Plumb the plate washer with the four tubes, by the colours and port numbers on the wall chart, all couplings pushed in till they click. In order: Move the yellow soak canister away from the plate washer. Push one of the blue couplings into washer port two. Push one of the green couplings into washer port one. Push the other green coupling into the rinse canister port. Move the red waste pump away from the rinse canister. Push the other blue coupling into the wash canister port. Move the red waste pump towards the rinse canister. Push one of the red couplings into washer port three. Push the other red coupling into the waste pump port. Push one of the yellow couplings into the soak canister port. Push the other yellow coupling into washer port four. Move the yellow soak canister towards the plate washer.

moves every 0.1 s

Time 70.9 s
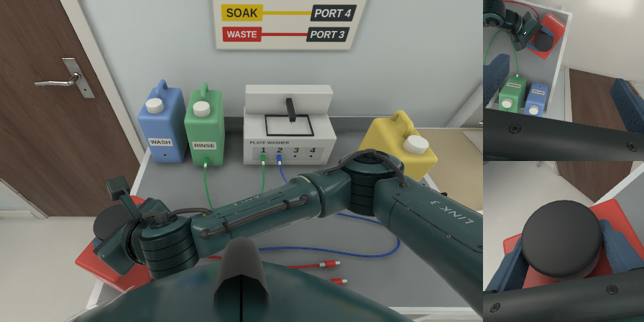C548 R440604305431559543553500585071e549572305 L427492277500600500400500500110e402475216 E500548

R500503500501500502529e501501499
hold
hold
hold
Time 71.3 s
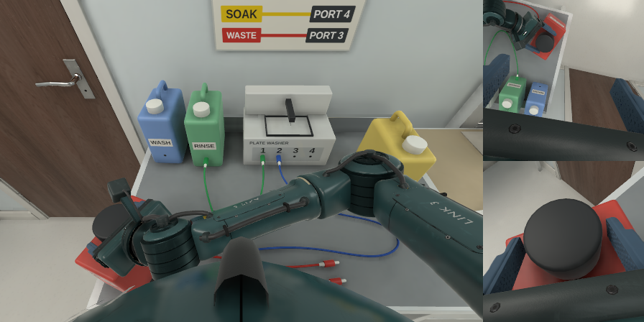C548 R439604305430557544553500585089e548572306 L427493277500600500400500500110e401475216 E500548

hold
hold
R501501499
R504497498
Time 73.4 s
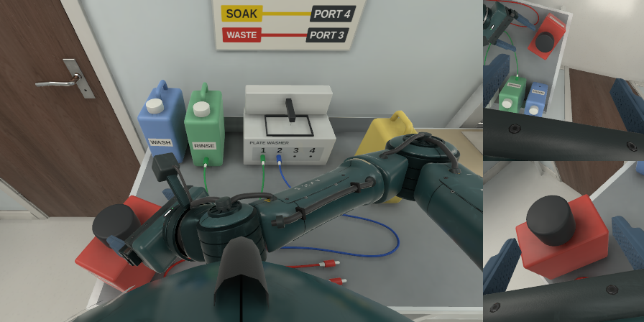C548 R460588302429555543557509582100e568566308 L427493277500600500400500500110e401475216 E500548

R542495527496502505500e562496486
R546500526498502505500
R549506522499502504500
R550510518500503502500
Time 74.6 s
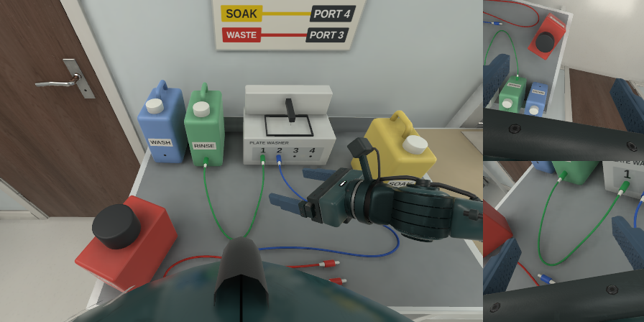C548 R527597324439551560574512566100e628552263 L427493277500600500400500500110e401475216 E500548

R556505512501510497500
R556503513502511497500
R555502513502512496500
R550501511502512495500
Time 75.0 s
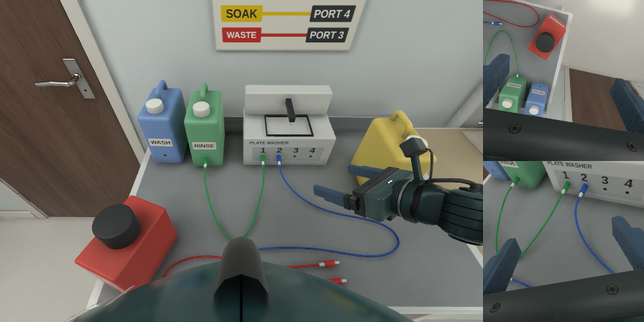C548 R552599329452552570584506553100e633544247 L427493277500600500400500500110e401475216 E500548

R544500510502512495500
R532500508502509497500
R519500505501506498500
R509500503
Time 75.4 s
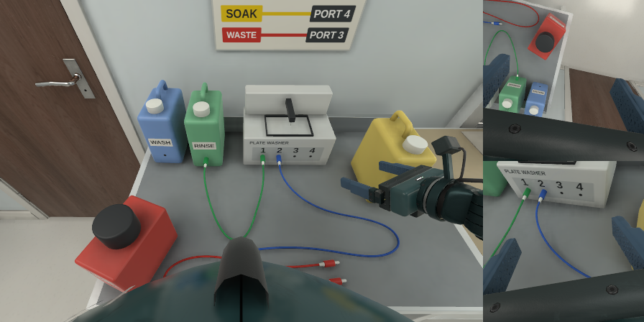C548 R566599332465553577591501541100e634540241 L427493277500600500400500500110e401475216 E500548

hold
hold
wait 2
B500501501
B500502502
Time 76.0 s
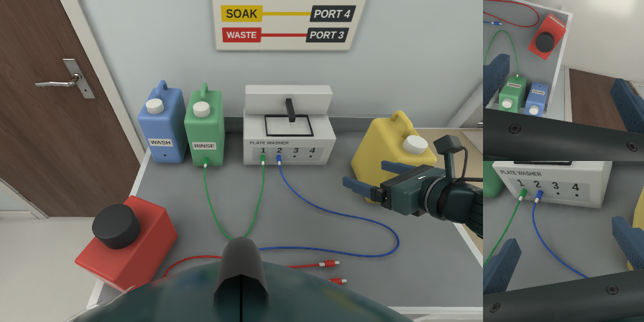C548 R567599333465553577591500541100e634540241 L427493277500600500400500500110e401475216 E500548

B500503503
B501504503
B501506504
R500500500 B501507505
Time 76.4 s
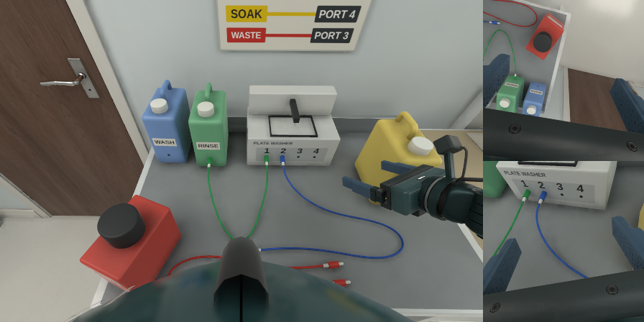C548 R567599333465553577591500541100e634540241 L427493277500600500400500500110e401475216 E500548

B501507506
B501508507
B501509507
B501509507
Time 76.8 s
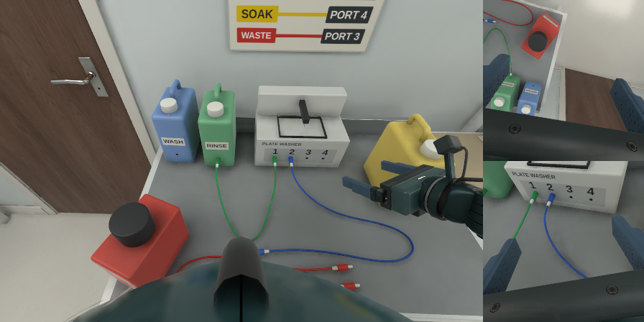C548 R567599333465553577591500541100e633540241 L427493277500600500400500500110e400475216 E500548

B501509508
B501510509
B501510509
B502511508
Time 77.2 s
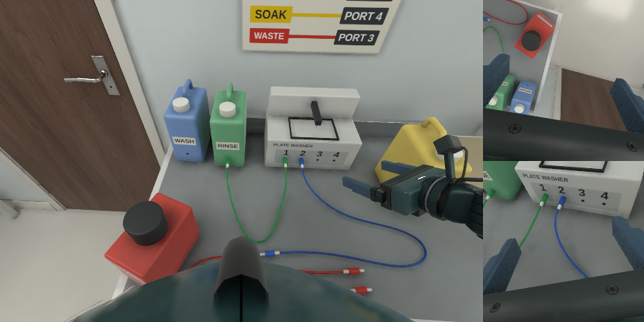C548 R567599333465553577591500541100e634540241 L427493277500600500400500500110e401475216 E500548

B502511508
B501510508
B501510509
B501510508
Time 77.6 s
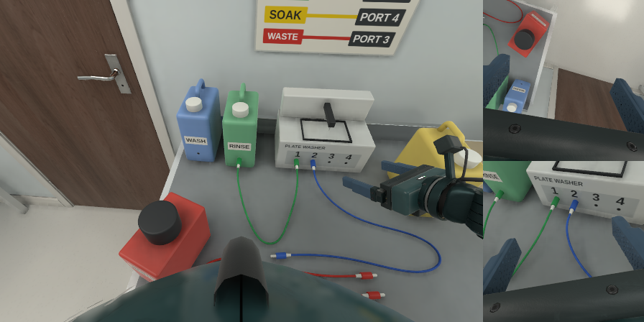C548 R567599333465553577591500541100e634540241 L427493277500600500400500500110e401475216 E500548

B501509508
B501508507
B501508506
B501507506
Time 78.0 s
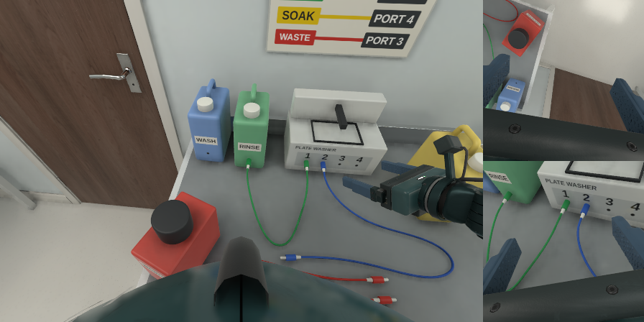C548 R567599333465553577591500541100e634540241 L427493277500600500400500500110e401475216 E500548

B501506505
B501505504
B501505503
B500504503
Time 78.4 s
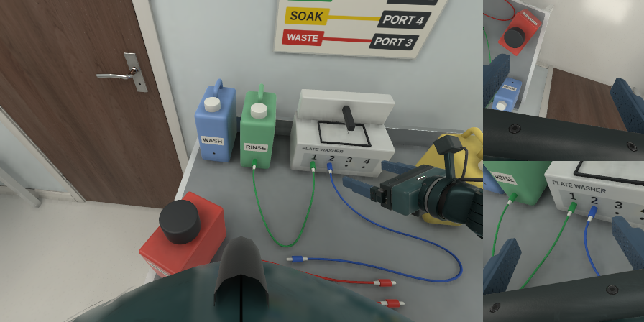C548 R567599333465553577591500541100e634540241 L427493277500600500400500500110e401475216 E500548

hold
hold
hold
hold
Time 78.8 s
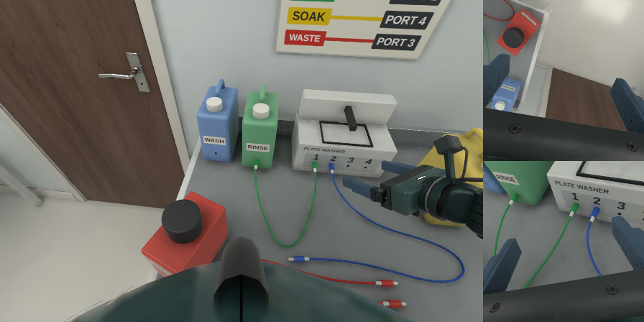C548 R567599333465553577591500541100e634540241 L427493277500600500400500500110e401475216 E500548

hold
hold
hold
hold
hold
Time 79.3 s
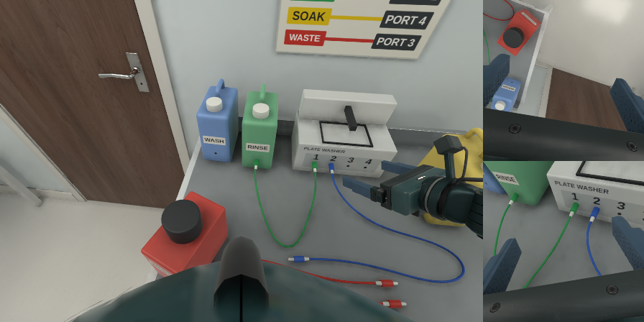C548 R567599333465553577591500541100e634540241 L427493277500600500400500500110e401475216 E500548

hold
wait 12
R499500501501498501460
R496500503503496502460
R491501506505493504460
